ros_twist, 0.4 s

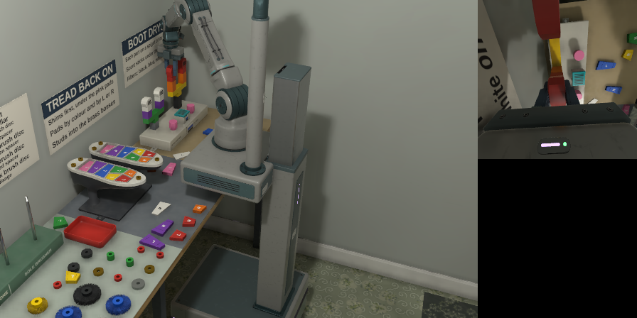R 530 -367 249, 1 1 -100, -100 -4 -1, 26. Base. Camera -612 1588 1174, 32 -79 -52, -92 -39 3

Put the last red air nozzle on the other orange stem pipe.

twist: {linear: {x: 0.001, y: 0.000, z: -0.012}, angular: {x: 0.00, y: 0.00, z: 0.00}}
gripper: {position: 0.000}
cmd_vel: {linear: {x: 0.000, y: 0.000}, angular: {z: 0.000}}
